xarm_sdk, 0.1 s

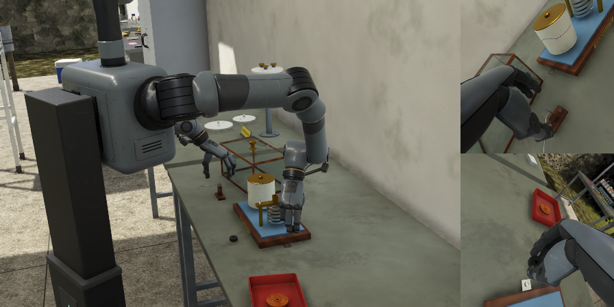R 450 -240 81, 0 0 -100, -87 -50 -1, 17, tips 16 29 123, 25 62 125, 6 63 124, -13 40 60. L 549 225 92, 0 0 -100, -62 78 0, 64, tips 17 -6 124, 27 -87 125, 6 -87 124, -16 -87 121. Base. Camera -629 -1216 837, 61 71 -34, 74 -67 -6
right.set_servo_cartesian([449.9, -240.1, 81.4, -179.7, 0.1, -60.1])
right.set_gripper_position(153)
right.move_thumb(16.1, 28.9, 123.3)
right.move_index(24.9, 62.3, 124.7)
right.move_middle(5.6, 63.0, 124.3)
right.move_ring(-13.3, 40.5, 59.7)
left.set_servo_cartesian([548.6, 224.6, 91.6, -179.9, 0.0, -141.5])
left.set_gripper_position(571)
left.move_thumb(16.6, -6.2, 123.9)
left.move_index(27.2, -86.9, 125.2)
left.move_middle(5.6, -87.4, 124.4)
left.move_ring(-16.2, -87.3, 121.2)
base.move(0.0, 0.0, 0.0)

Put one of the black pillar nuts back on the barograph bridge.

right.set_servo_cartesian([467.4, -220.1, 104.1, -180.1, -0.2, -36.2])
right.set_gripper_position(20)
right.move_thumb(19.1, 47.9, 117.3)
right.move_index(23.9, 52.1, 121.4)
right.move_middle(5.6, 54.7, 121.0)
right.move_ring(-13.3, 41.0, 57.5)
left.set_servo_cartesian([548.6, 224.4, 92.0, -179.9, 0.0, -141.5])
left.move_thumb(16.5, -6.6, 123.9)
left.move_index(26.8, -86.8, 125.2)
left.move_ring(-16.1, -87.8, 121.2)
base.move(-0.1, 0.0, 0.0)
